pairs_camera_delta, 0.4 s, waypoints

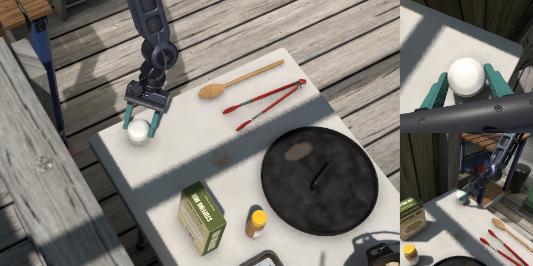R -167 -12 1815, -28 89 35, -95 -32 6, 61. Camera 1642, 10 -48 -87

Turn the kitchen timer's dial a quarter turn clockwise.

position x=+0 y=+3 z=+5 rotation rx=-1.3 ry=+7.2 rz=+11.5 grip=-10
